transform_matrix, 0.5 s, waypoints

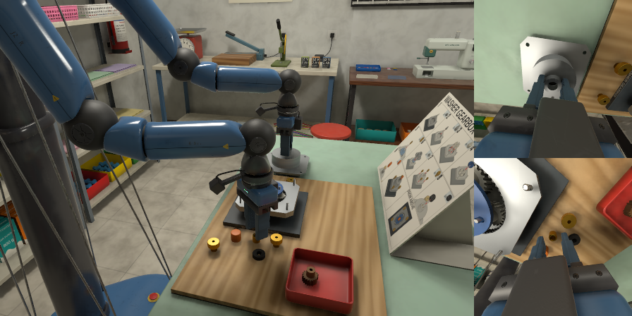R 529 -151 890, 0 0 -100, 58 -81 0, 34. L 597 248 906, 0 0 -100, -22 -98 0, 34. Base. Camera 577 -752 1367, -13 89 -44, 99 13 -3
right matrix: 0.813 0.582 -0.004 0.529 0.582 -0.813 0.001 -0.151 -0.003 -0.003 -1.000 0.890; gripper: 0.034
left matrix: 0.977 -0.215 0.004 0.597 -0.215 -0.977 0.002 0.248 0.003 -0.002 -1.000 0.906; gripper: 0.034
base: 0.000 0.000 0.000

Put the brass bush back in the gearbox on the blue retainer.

right matrix: 0.811 0.584 -0.002 0.529 0.584 -0.811 0.002 -0.151 0.000 -0.002 -1.000 0.867; gripper: 0.000
left matrix: 0.979 -0.205 0.003 0.596 -0.205 -0.979 -0.002 0.249 0.003 0.001 -1.000 0.907; gripper: 0.024
